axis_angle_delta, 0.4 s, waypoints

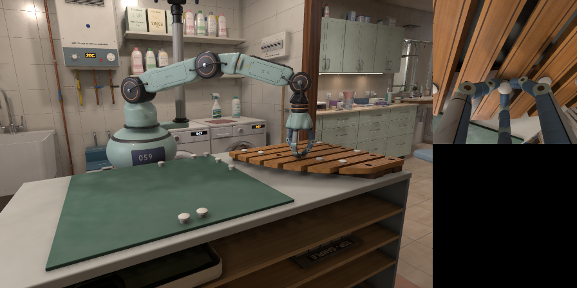R 521 468 58, 0 0 -100, 100 0 0, 20, tips 0 -17 146, 15 9 146, -16 9 146. Base. Camera 1193 -187 294, -88 42 -21, 43 90 -3

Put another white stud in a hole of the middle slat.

position: 0.0 0.0 -0.3; gripper: 0.5; thumb: 0.0 1.4 -0.7; index: -1.8 -1.0 -1.0; middle: 1.8 -1.0 -1.0
base: 0.0 0.0 0.0
